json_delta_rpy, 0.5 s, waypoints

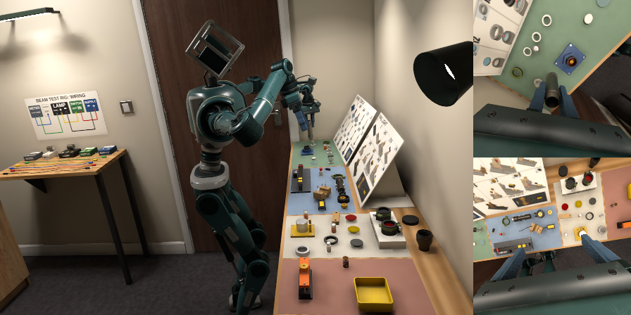R 355 -308 362, 28 -4 -96, -14 -99 0, 110. L 500 403 141, 0 1 -100, -97 -25 0, 25. Base. Camera 155 -1592 723, -4 94 -34, 99 0 -14

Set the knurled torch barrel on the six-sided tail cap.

{"right": {"position": {"x": 0.2, "y": 0.1, "z": -0.1}}, "left": {"position": {"x": -24.8, "y": -72.4, "z": -13.1}, "rotation": {"roll": -0.5, "pitch": 0.3, "yaw": 12.1}, "grip": 0.15}, "base": {"forward": 0.1, "left": 0.1, "turn_left": 0.0}}
